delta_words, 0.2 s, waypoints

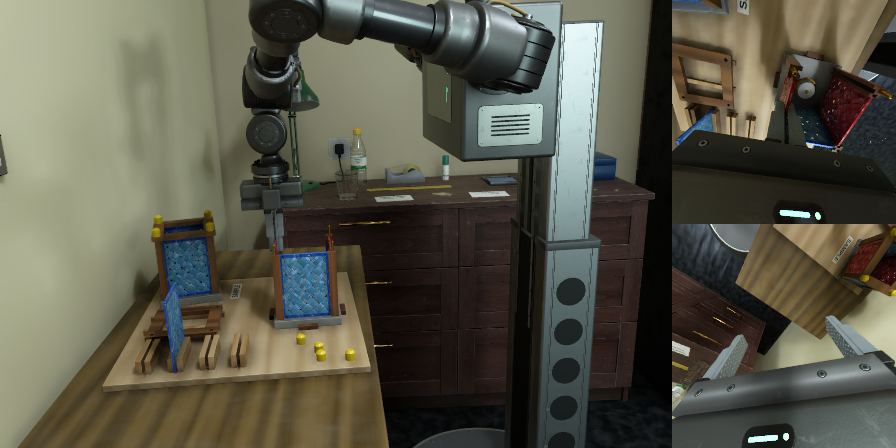R -139 92 1441, 0 100 0, -66 0 -75, 110. L -127 332 1076, 0 100 0, 100 0 7, 2. Base. Camera 488, -1 27 96, 100 5 0

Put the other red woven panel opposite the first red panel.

R right 0 L down 16 tipaway 0 close 2 B500500500
